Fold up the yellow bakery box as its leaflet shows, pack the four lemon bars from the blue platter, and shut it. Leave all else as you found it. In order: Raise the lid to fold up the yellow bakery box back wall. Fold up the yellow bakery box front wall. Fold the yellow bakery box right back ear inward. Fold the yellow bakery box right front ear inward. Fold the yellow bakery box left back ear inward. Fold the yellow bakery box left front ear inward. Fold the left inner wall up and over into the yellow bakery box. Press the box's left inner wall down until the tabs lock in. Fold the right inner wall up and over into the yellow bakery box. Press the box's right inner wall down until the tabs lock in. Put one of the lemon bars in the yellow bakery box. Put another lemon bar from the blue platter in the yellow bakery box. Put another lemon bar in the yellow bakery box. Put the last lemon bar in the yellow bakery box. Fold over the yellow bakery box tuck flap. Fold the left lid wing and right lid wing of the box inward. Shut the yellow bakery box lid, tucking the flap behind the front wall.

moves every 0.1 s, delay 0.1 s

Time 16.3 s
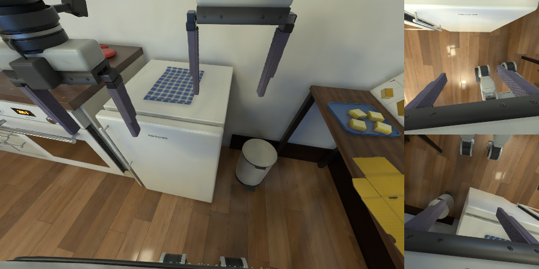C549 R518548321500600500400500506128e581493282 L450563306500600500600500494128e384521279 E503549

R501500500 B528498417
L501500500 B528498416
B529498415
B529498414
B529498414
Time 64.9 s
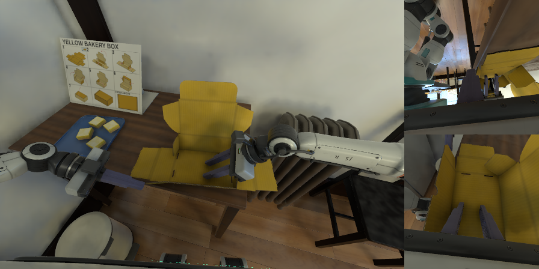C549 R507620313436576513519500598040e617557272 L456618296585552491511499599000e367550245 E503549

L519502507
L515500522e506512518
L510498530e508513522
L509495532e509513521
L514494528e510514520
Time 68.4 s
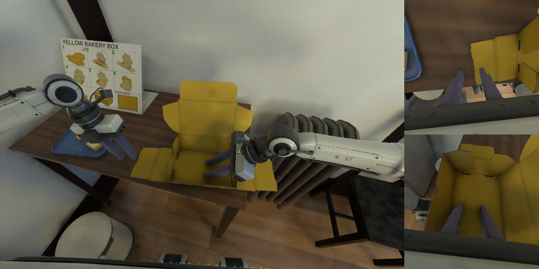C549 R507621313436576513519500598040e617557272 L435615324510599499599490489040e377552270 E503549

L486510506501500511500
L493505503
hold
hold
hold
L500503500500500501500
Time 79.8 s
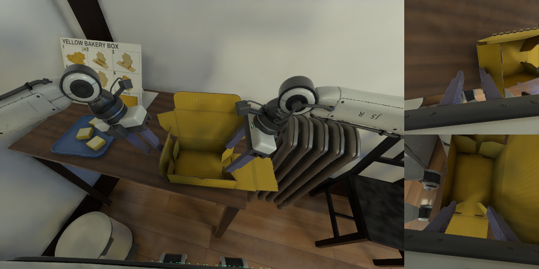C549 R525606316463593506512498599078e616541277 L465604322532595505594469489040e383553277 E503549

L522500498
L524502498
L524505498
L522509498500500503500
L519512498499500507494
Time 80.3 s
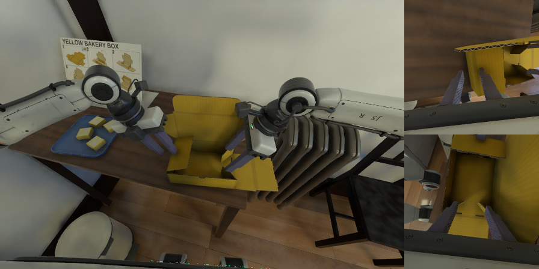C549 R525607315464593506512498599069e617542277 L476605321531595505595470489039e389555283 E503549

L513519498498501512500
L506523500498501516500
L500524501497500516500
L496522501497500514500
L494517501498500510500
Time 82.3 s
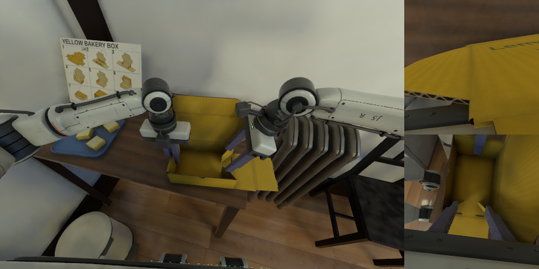C549 R525606315463593506512498599069e616542277 L479616320500600500599500488009e408557296 E503549

hold
hold
hold
R503510495498499497482
R502503494498499498460
R496490487498499502460
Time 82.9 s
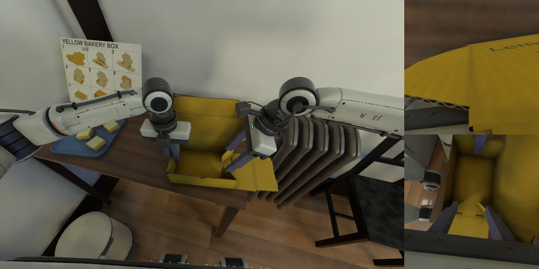C549 R525606315464593506512499599070e616541277 L479616320500600500599500488009e408556296 E503549

R487479482500500509460
R471476483503503518460
R458482485504505525469
R450492492504507527500
R447498499504507526500e496527498
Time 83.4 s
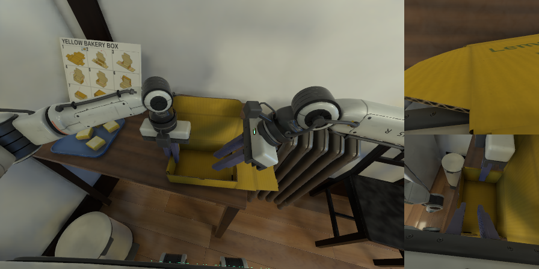C549 R511597307439578512518499598022e621544271 L479616320500600500599500488009e408556296 E503549

R448503502504506520500e486527508
R451504503503505514500e478528514
R454505504503505511500e474531514
R459505505503504509500
R469504504502503507500
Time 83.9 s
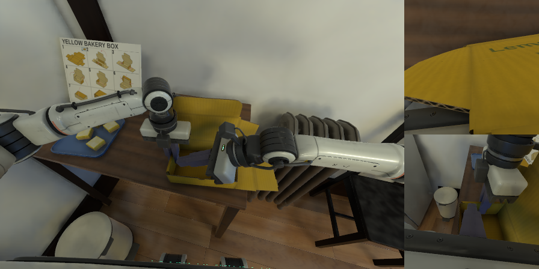C549 R484599308420556523528500596000e613559275 L479616320500600500599500488009e408556296 E503549

R480503503501502504500
R491502502
hold
hold
hold
R501503501
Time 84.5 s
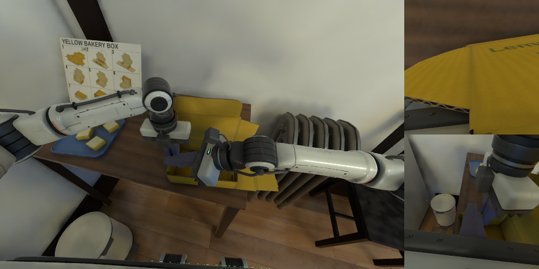C549 R477600309418552525530500595000e606567278 L479616320500600500599500488009e408556296 E503549

R501506501500501500500
R501510501
R502511501 L500501500
R502512500 L500502500
R502515500 L500502500
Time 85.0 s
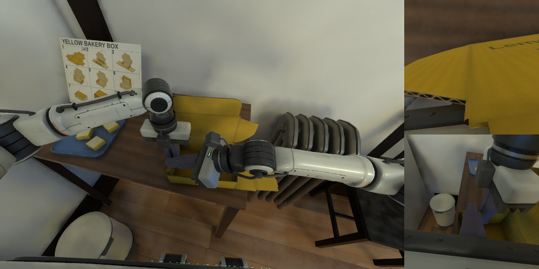C549 R477603310418550526530500595000e606569276 L479617320500600500599500488009e408557296 E503549

R502519500
R502522500 L500503500
R502524500
R502525501
R502525500
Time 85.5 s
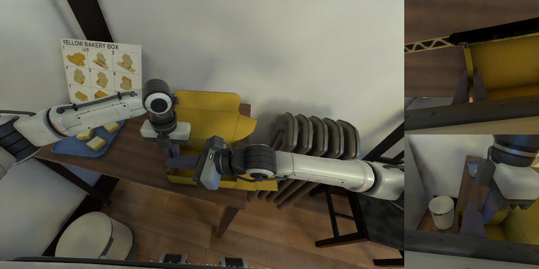C549 R477603310416547527530499595000e607571275 L478617321500600500599500488009e408557296 E503549

hold
hold
hold
R502520499
R503515499e497496505 L500502500500500500495
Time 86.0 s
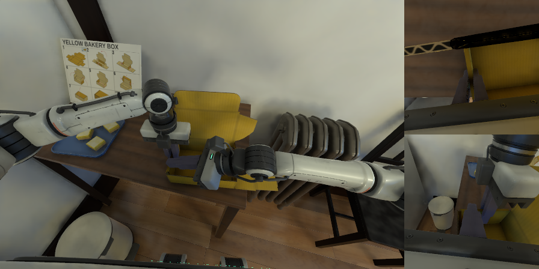C549 R477603311416547527530499595000e607571275 L478617321500600500599500488009e408557296 E503549

R505506499e500491506 L500502500500500500495
R510496498498500494500e504484506 L500502500500500500495
R523488496498497491500e514469504
R535482496498494489500e522455501
R547486494497492485500
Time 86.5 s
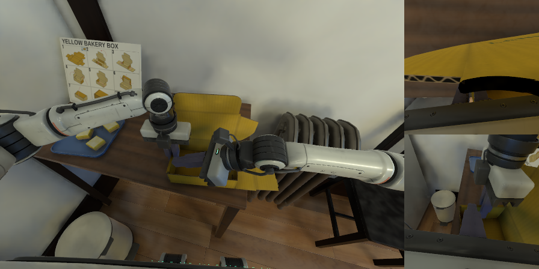C549 R487599309421557523527499596000e613559276 L479617320500600500599500488009e408557296 E503549

R556490492497490483512
R559492493499485482500
R557494493503479482521
R553498495510470483500
R551502498515462483514
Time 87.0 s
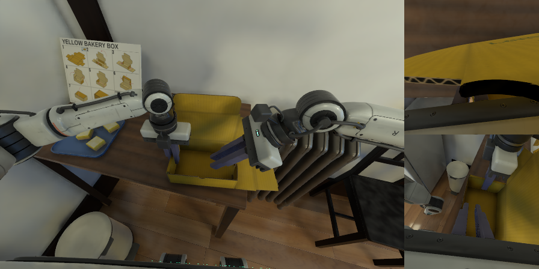C549 R514595305437578506500492600021e623544269 L479617320500600500599500488009e408557296 E503549

R550503500518457484500
R549504500519455484510
R549505500519455484500e504489496
R549505501519455484500 Le499499500
R548506501517458485500
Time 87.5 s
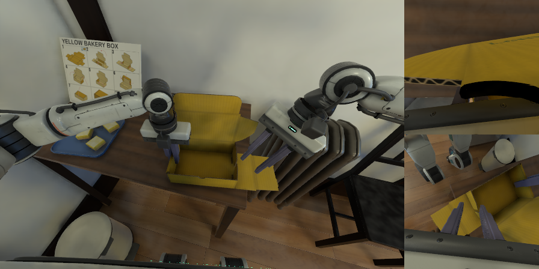C549 R541597305464593495425474561040e626538265 L479616320500600500599500488009e408557296 E503549

R546509501515463485500
R541515503510474487500
R536520505505486490500
R533525505502494492500
R531528505500498492500
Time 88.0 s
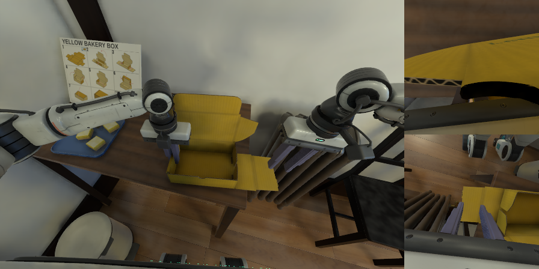C549 R565606306489599501401489512040e631539257 L479617320500600500599500488009e408556296 E503549

R529527506499500492500
R526525505499501493500
R520519504500500495500
R513512503500500497500
R506505501
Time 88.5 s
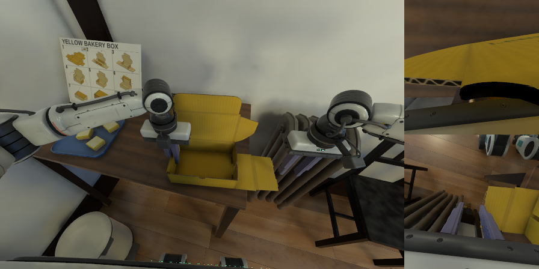C549 R576617308499600500401499512040e631541256 L479617320500600500599500488009e408556296 E503549

R501502500
hold
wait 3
R500499501
hold
hold
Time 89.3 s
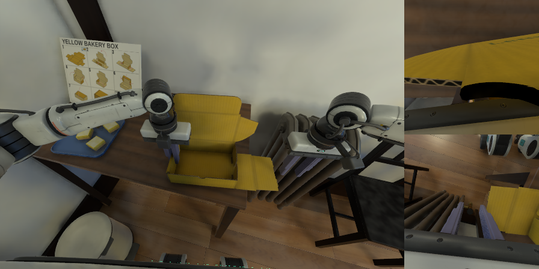C549 R577618308499600500401499512040e631542256 L479617320500600500599500488009e408556296 E503549

hold
R499503501
R499506501500500499500
R499510502500500498500
R499512502500499498500
R499511502
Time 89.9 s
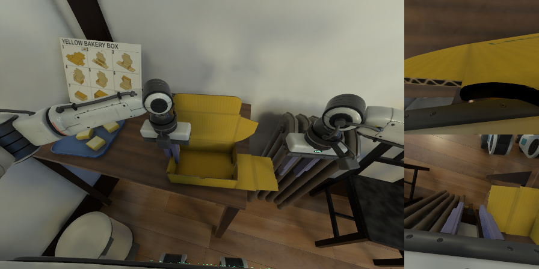C549 R577620309501600500401501512040e630543258 L479617320500600500599500488009e408556296 E503549

R499507502
R499504501
R498502501
R495500501
R493500501
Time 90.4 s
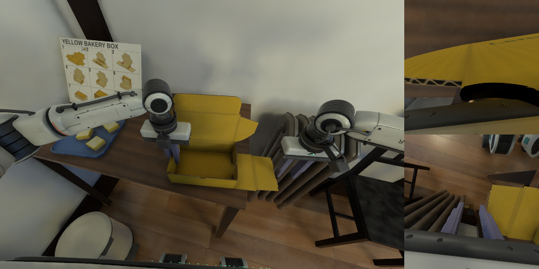C549 R576624309502600500401502512040e629544260 L479617320500600500599500488009e408556296 E503549

R494500501
R496500500
R496498500500500501500
R496495500500500504500
R495490501501500510500 L501501499499500499500
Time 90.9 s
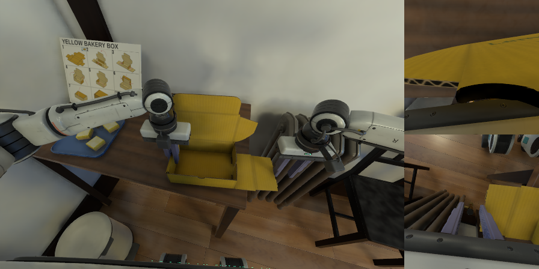C549 R574623310502600500401502512040e629544260 L478617320499600500599501488009e408556296 E503549

R494486501502500516500
R491484501504500519500
R487484502505500518500
R483488502503500513500
R479494502502500508500
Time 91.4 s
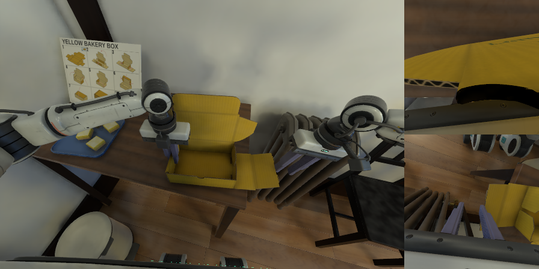C549 R571617310477597505403477511039e634543249 L478617320499600500599501489009e408556296 E503549

R476502502500500505500
R475509502e493502516
R479507502
R483499502
R485490501502501500500
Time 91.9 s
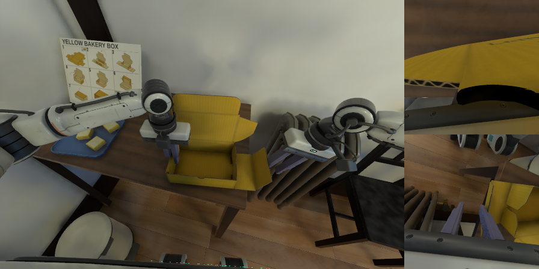C549 R561617311470595506405469511040e632544253 L478617320500600500599500489009e408556296 E503549

R485483501503501500500
R482480502504501500500
R479481503503501500500
R477484503502500500500
R477487503
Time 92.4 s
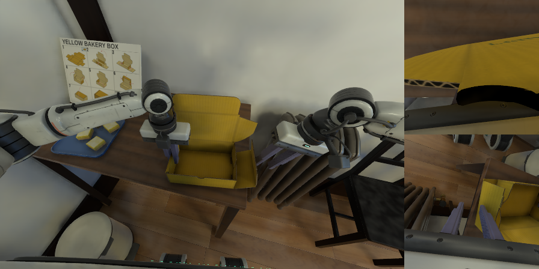C549 R552609312471595511405469511040e630542258 L478617320500600500599500488009e408556296 E503549

R482492502501500500500
R488496501
R494499501
hold
R500501500
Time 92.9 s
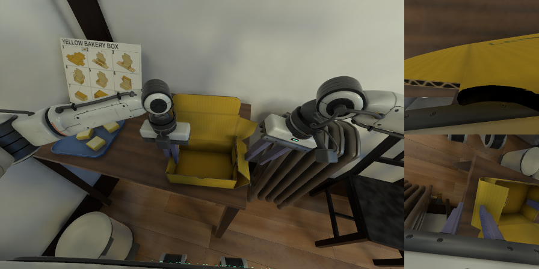C549 R544605313471595512405469511040e627541264 L478617320500600500599500488009e408556296 E503549

R500501500
R499501500
R496501500
R492501501
R485501501
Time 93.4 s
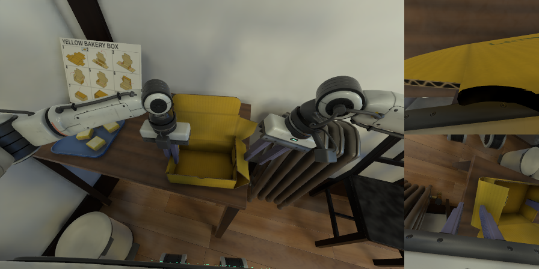C549 R543604313470595512405469511040e626541265 L478617320500600500599500488009e408556296 E503549

R479501502
R476503502
R477505502e483500519
R480509502499500497500e480499521
R484514502498500493493e476498524
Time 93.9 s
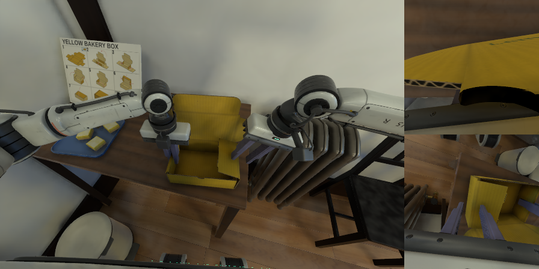C549 R533605314470595512406469511041e620542273 L478617320500600500599500488009e408556296 E503549

R488519501496500488500e468501528
R495522501494499485500e464500528
R501523500494499485500e467500523
R504522500495500487500
R505518500497500491500
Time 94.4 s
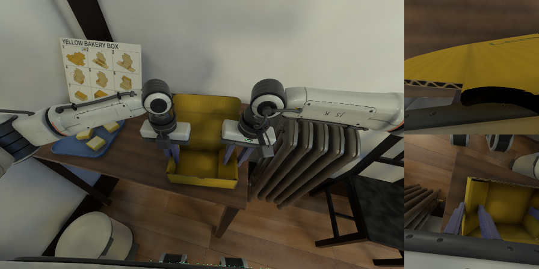C549 R528613315491600504401491511034e604541286 L479617320500600500599500488009e408556296 E503549

R505512500498500495474
R504505500
R504502500
hold
R503501500
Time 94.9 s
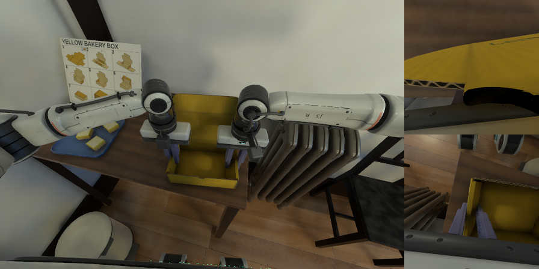C549 R530617315498600501401498512021e601542288 L479617320500600500599500488009e408556296 E503549

hold
hold
R499502500500500498500
hold
hold
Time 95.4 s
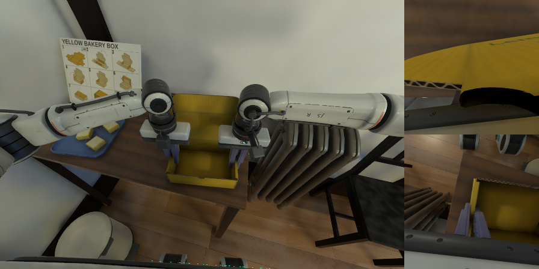C549 R531617315501600500401500512009e600541289 L478617320500600500599500488009e408556296 E503549

L501501500500500500531
hold
hold
hold
hold
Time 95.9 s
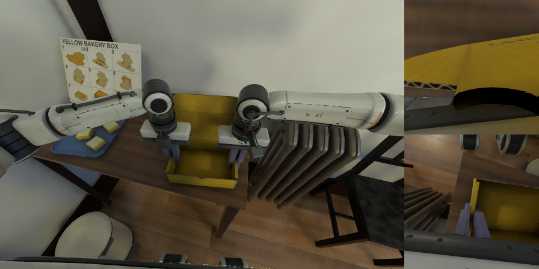C549 R530617315500600500401500512009e600541289 L479617320500600500599500488023e408556296 E503549

hold
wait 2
L500499500
L499494499
L499485498
L499471495
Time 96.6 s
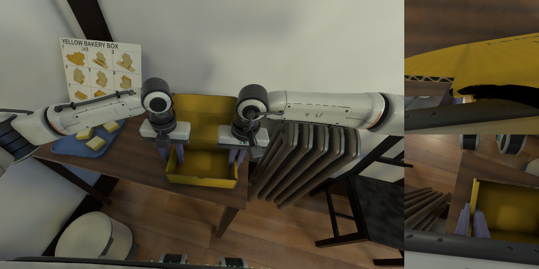C549 R530617315501600500401500512009e600541289 L478614320500600500599500488040e408555296 E503549

L500461492500500498500
L500463489501500492500
L500471486502499486489
L503484483501494479500
L507494483498487475480e458509464
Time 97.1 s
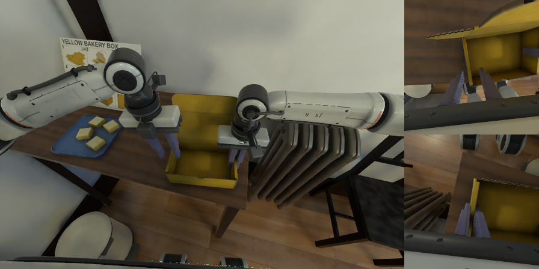C549 R530617315500600500401500512009e600541289 L479598314515599503598485490040e401551293 E503549

L512498488489476479500
L517498493480467485470
L521498496474462489500
L521499496472460491460
L521499496471460491500
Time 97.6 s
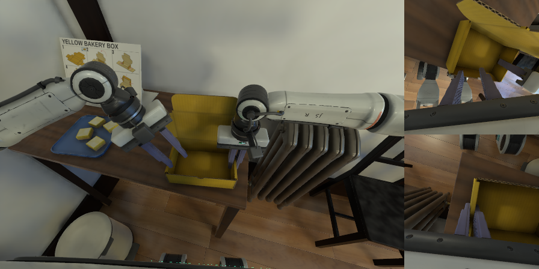C549 R530617315500600500401500512009e600542289 L487596308546589494578463550040e390556283 E503549

L521498496471460490500
L522498497473461490500
L524500497475465490500
L531502497482473489500e501511495
L537504498489481489500
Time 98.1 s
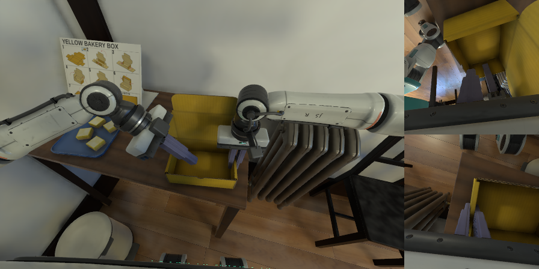C549 R530617315500600500401500512009e600542289 L499596306567574491519494598000e389562280 E503549

L542505498495488488500
L544506498499491487500
L544506498500492488500
L541505498500493489500
L531504499501495491500
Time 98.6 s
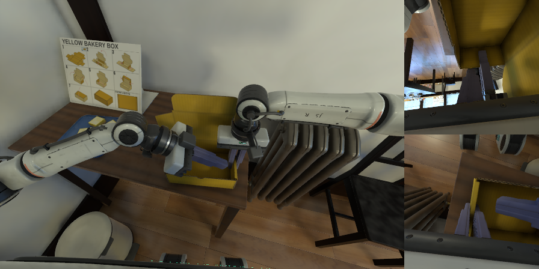C549 R530617315500600500401500512009e600542289 L524599305583556502497501600000e398576280 E503549

L519503500501496494500
L508501500
hold
L500500500
hold
hold
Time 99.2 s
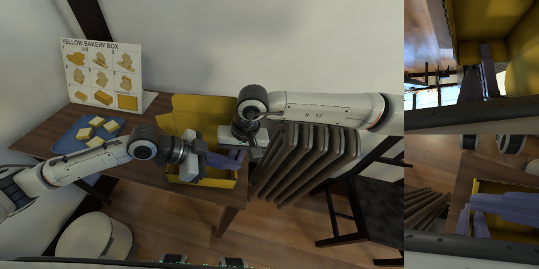C549 R530617315500600500401500512009e600542289 L530600304586551506493500600000e401579279 E503549

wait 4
L499503500
L499506500
R500502501 L499509500
R500503501 L499511500
R500504501 L498512500
R500505501 L498514500e498501497
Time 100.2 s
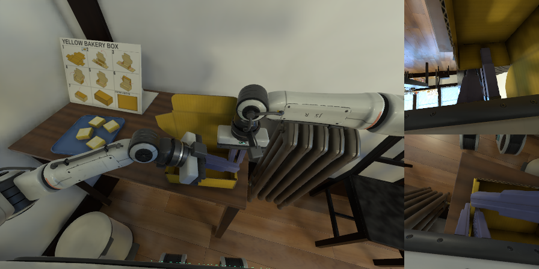C549 R530617315500600500401500512009e600542289 L529603304586551506493500600000e400581278 E503549

R500505501 L499517500e499502498
R500505501 L498521500e500504497
L499522500e502505498
L499522500e502504499
hold
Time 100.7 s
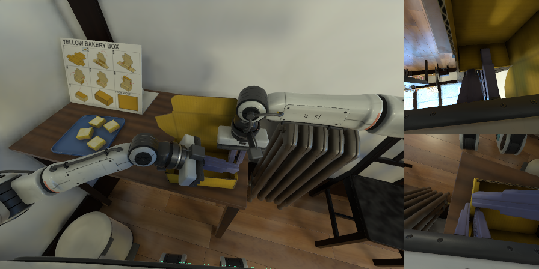C549 R530618315500600501401500512009e600542289 L529604305588548506493499600000e399581277 E503549

hold
L498518500
L497513500499499506513
R500502502 L495503500
R500500504 L491493501499500506533
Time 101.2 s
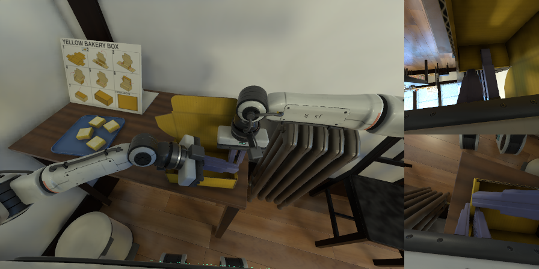C549 R530618315500600501401500512009e600542289 L529604305588548507493499600000e399581277 E503549

R501498513500499500500 L481483501499499507500
R502496521 L469476502499498510540
R502496527500499500500 L456478502499499513500
R502498531501498500500 L448481504500501516504
R502499533501498500500 L447488511505509518500
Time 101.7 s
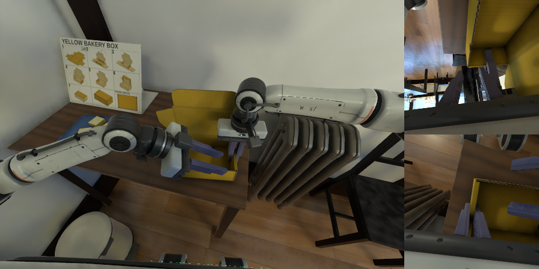C549 R531617323500600500401500510009e598541290 L515595305579561508490500600043e392571278 E503549

R502500532501498500500 L449494518510520519504
R502502528500498500500 L452500525514531520500
R502503523 L455505530517539521504
R501503514501499501500 L456507532519542521500
R501503507501499500531 L456507532519542521507e514481519
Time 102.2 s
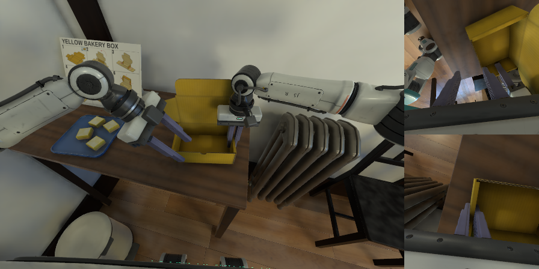C549 R532617338501600500400501506009e591542293 L489593316553584497534482592056e390557283 E503549

R501502502501500500500 L456507533519542521500e511481515
L455508534519542522500
R500501500 L456508533519541522500
R500500500 L455507532519539520500
R499493499 L451505528516531517500
